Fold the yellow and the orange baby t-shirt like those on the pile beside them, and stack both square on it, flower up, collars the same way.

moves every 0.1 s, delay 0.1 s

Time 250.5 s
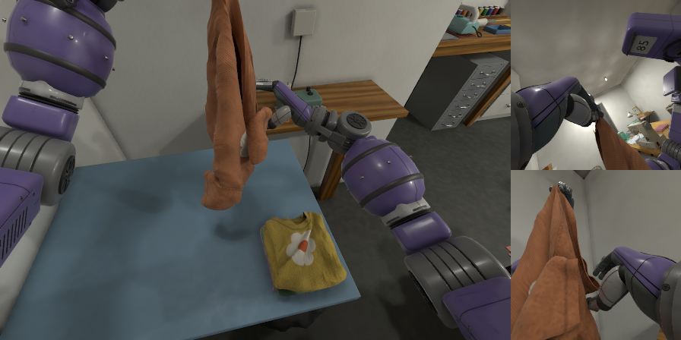C547 R499570353405532495472426561049t515515624i521579625m504579625r488579622e573584274 L493513336585542469460591515000t512452622i522453625m503452626r487453622e428557300 E508548

hold
hold
hold
hold
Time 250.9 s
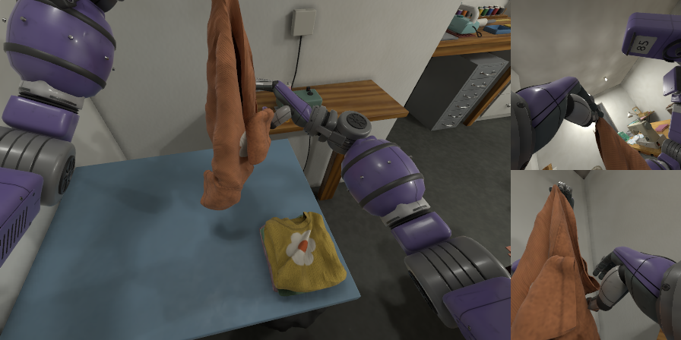C547 R499570353405532495472426561049t515515624i521579625m504579625r488579622e573584274 L493513336585542469460591515000t512452622i522453625m503452626r487453622e428557300 E508548

hold
hold
Rt500504500i500497500m500497500r500497500
Rt500506500i500495500m500495500r500495500
R499501500i500495500m500495500r500495500
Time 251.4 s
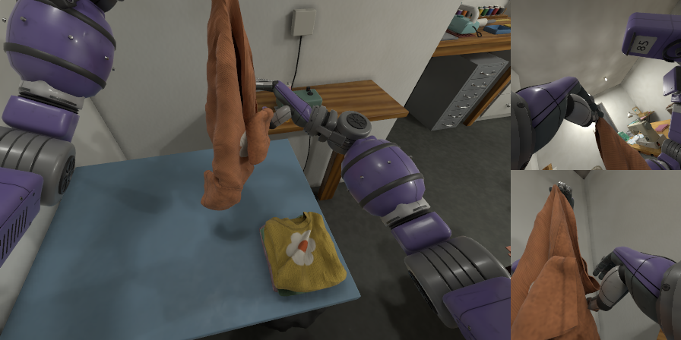C547 R499570353405532495472426561046t515516624i521577625m504578625r488578622e573584274 L493513336585542469460591515000t512452622i522453625m503452626r487453622e428557300 E508548

Rt500504500i500495500m500495500r500495500
Rt500504500i500495500m500495500r500494500
Ri500495500m500495500r500495500
Rt500504500i500495500m500495500r500494500
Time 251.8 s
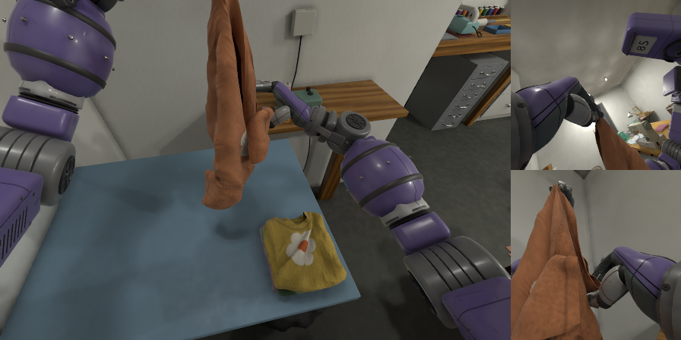C547 R498570353405532495472426561034t515522624i521571625m504571625r488571622e573584274 L493513336585542469460591515000t512452622i522453625m503452626r487453622e428557300 E508548

Rt500504500i500495500m500495500r500494500
Rt500504500i500495500m500495500r500494500
Rt500504500i500495500m500495500r500494500
Rt500504500i500495500m500495500r500494500
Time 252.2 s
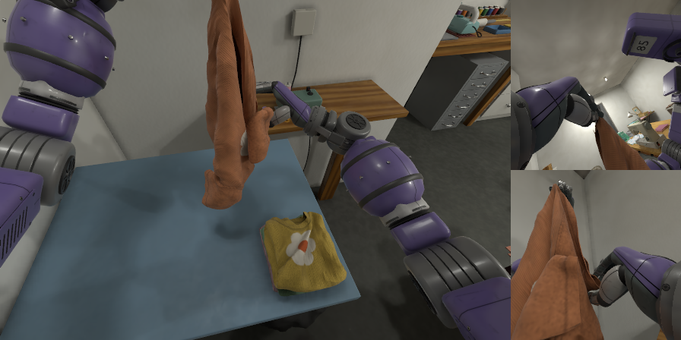C547 R498570353405532495472426561023t515526624i521565625m504565625r488564622e573584274 L493513336585542469460591515000t512452622i522453625m503452626r487453622e428557300 E508548

Rt500504500i500495500m500495500r500494500
Rt500504500i500495500m500495500r500494500
Rt500505500i500495500m500495500r500494500
Rt500505500i500495500m500495500r500494500
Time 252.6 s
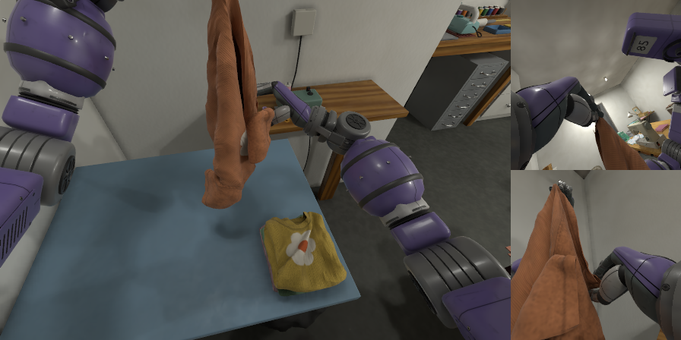C547 R498570353405532495472426561012t515531624i521559626m504559625r488556622e573584274 L493513336585542469460591515000t512452622i522453625m503452626r487453622e428557300 E508548

Rt500505500i500494500m500495500r500494500
Rt500505500i500494500m500495500r500494499
Rt500505500i500494500m500495500r500495499
Rt500505500i500494499m500495500
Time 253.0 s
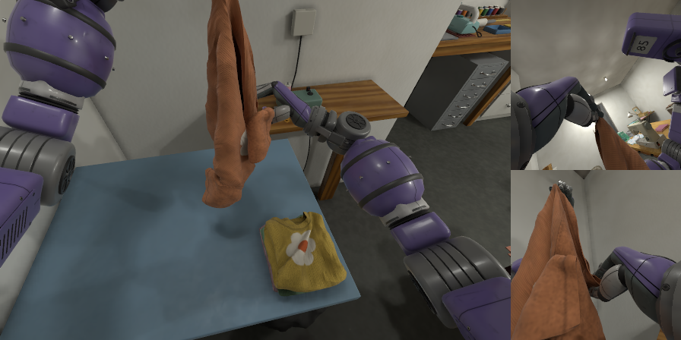C547 R498570353405532495472426561001t515537624i521552626m504553626r488549622e573584274 L493513336585542469460591515000t512452622i522453625m503452626r487453622e428557300 E508548

Rt500506500m500495500
Rt500507500
Rt500509499
Rt501506498m500499499
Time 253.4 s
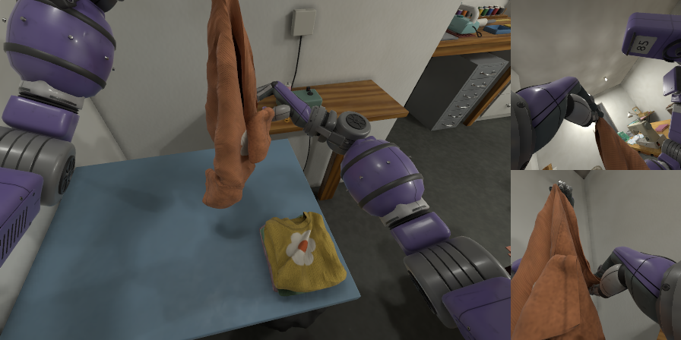C547 R498570353405532495472426561000t514539626i522552626m504548626r488547621e573584274 L493513336585542469460591515000t512452622i522453625m503452626r487453622e428557300 E508548

Rt503523490i498486494m500493496
Rt505537480i497476489m501489494
Rt507546472i496471485m502487492
Rt507544473
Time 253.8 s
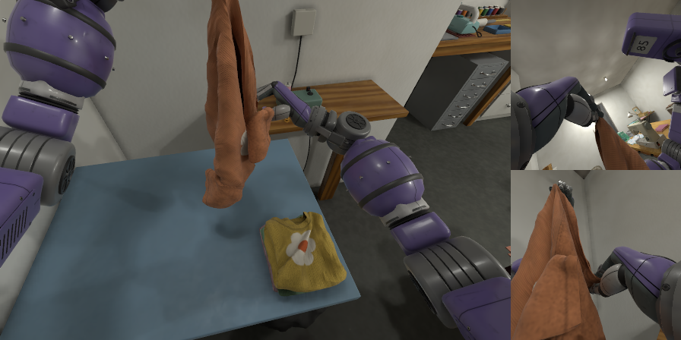C547 R498570353405532495472426561000t514542625i521551626m504545624r488547621e573584274 L493513336585542469460591515000t512452622i522453625m503452626r487453622e428557300 E508548

hold
R500500499
R499500499
R499501499
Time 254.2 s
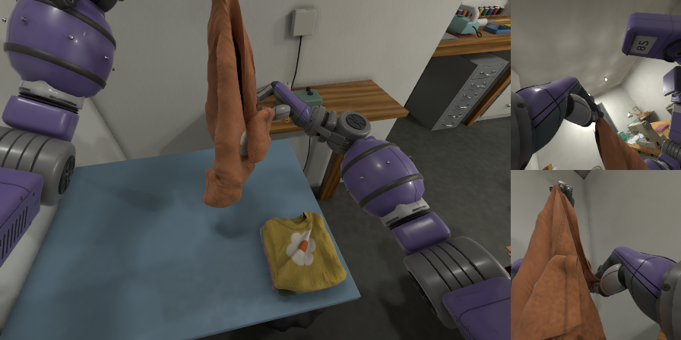C547 R498570353405532495472426561000t514542625i522551626m504544624r488547621e573584274 L493513336585542469460591515000t512452622i522453625m503452626r487453622e428557300 E508548

hold
R499501500
hold
R499501500
R499501499
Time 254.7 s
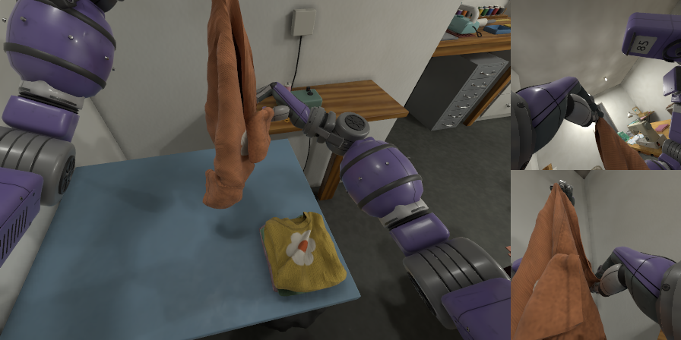C547 R498571353405532495472426561000t514542625i522551626m504544624r488547621e573585273 L493513336585542469460591515000t512452622i522453625m503452626r487453622e428557300 E508548

hold
hold
R499500500
hold
R499501499
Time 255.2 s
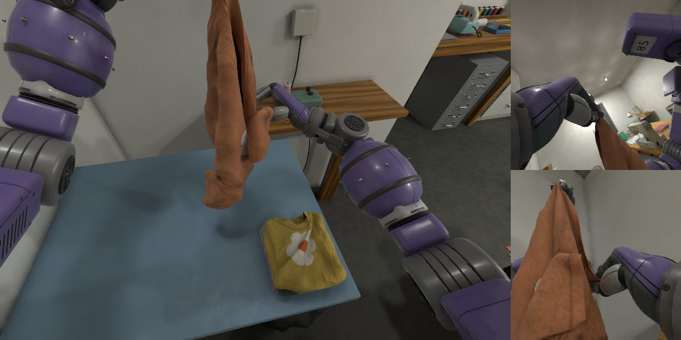C547 R497571353405532495472426561000t514543625i522551626m504544624r488547621e573585273 L493513336585542469460591515000t512452622i522453625m503452626r487453622e428557300 E508548

hold
hold
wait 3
R501499501t506538478i496476488m501494496r499503501
R502498501t503515492i498495497m500509501r499510501
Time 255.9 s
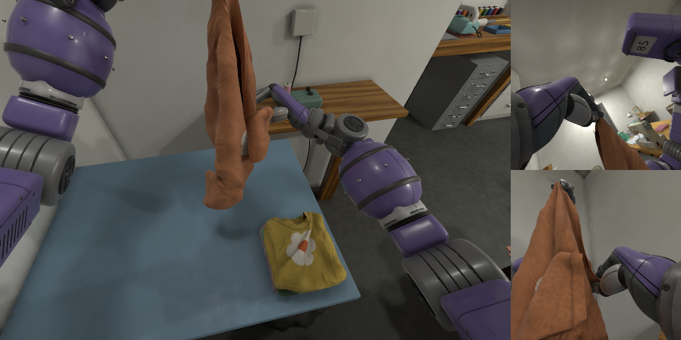C547 R497571353405532495472426561000t514543624i522551626m504544624r488547621e573585273 L493513336585542469460591515000t512452622i522453625m503452626r487453622e428557300 E508548

R503498501t501485500i499518501m499526502r499525501
R503498500t501474501i500520500m499526502r499526500
R503498500t502469501i499525499m500518501r501519499
R502498501t500482500i500514499m500512500r501509499
